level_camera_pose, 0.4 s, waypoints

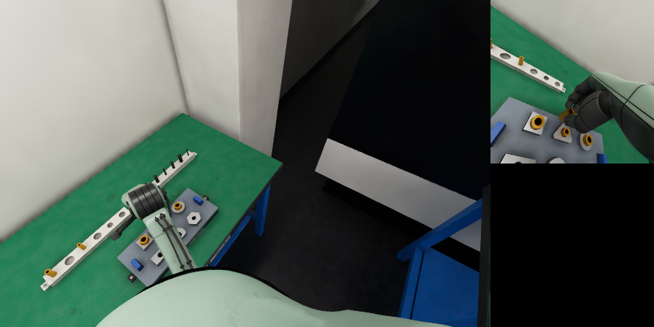R -336 701 348, 0 100 1, -71 -1 71, 14, tips 20 40 149, 31 73 150, 8 73 150, -13 50 68. Base. Camera 819, 0 77 63, 100 0 0
R416675337500600501429499571014t500500500i500500500m500500500r500500500 B500500500

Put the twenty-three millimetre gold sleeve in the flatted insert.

R437675328500600500430500571000t501515495i499493498m500493497r500502499
